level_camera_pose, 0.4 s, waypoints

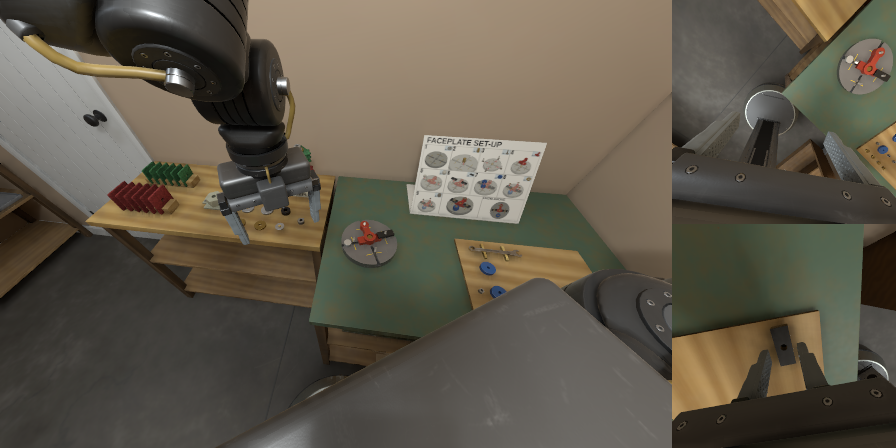R 785 626 211, 0 100 0, -9 0 -100, 35. L -93 285 246, 0 100 0, 92 0 40, 110. Base. Camera 674, 0 76 65, 100 0 0
R696657303500600500491500400035 L477571311500600500592500540110 B500500500

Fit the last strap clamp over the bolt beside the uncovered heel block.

R696662303
